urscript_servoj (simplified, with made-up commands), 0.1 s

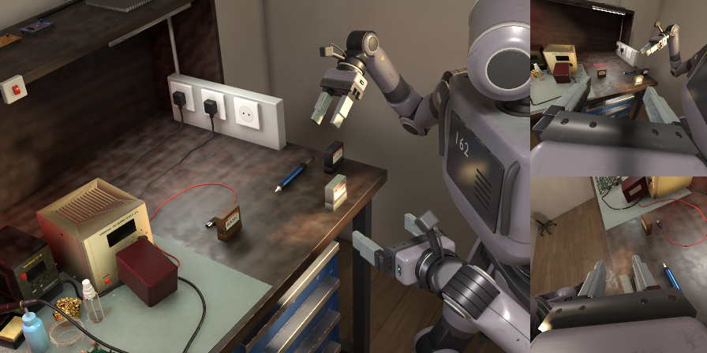R joints -2 48 47 132 -83 97 -5, 341 -349 230, 58 54 -61, 59 -80 -14, 48. L joints 19 58 -3 131 -63 50 -37, 369 151 283, 27 -95 -15, -96 -27 -5, 94. Torso joints 381. Camera 676 1004 1001, -11 -83 -55, -98 18 -8
right: servoj([-0.0361, 0.8392, 0.8217, 2.3083, -1.4515, 1.6948, -0.0869])
right: rq_move(125)
left: servoj([0.3241, 1.0069, -0.0587, 2.2839, -1.0984, 0.8807, -0.6461])
left: rq_move(0)
set_torso([0.381])

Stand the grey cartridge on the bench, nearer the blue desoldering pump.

right: servoj([-0.1158, 0.8641, 0.7566, 2.3403, -1.5243, 1.7167, -0.1509])
left: servoj([0.3276, 1.0078, -0.0593, 2.2838, -1.0977, 0.8809, -0.6431])
